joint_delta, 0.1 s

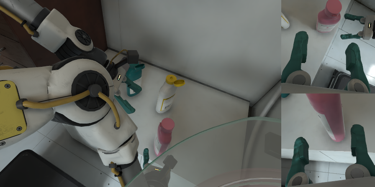R joints 12 107 -37 88 -27 -90 27, 395 -389 110, 84 21 -49, 23 -97 -1, 66. L joints -23 68 27 80 54 7 79, 446 -267 282, 17 -66 -73, -97 -24 0, 58. Torso joints 513. Camera 215 -397 639, 56 26 -78, 47 -88 4

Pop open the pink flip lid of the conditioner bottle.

R507506491485497501499500 L499500497499500505502500
